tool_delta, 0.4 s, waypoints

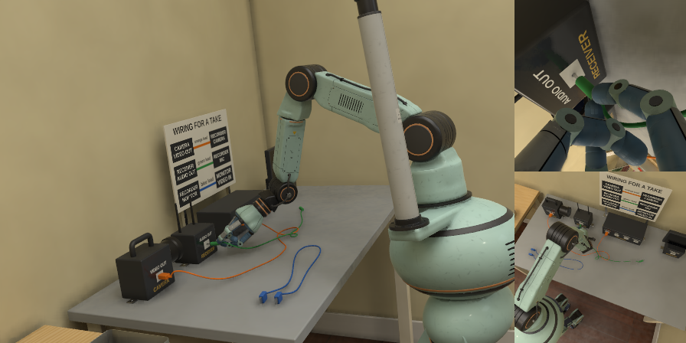R -178 538 1627, -83 53 -18, 42 38 -83, 15, tips 0 28 102, 8 -4 142, -9 -1 143. Base. Camera 587, -2 20 98, 99 12 0

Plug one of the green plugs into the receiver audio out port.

R499495505500500500485t500499498i489499494m511497494 B500500500
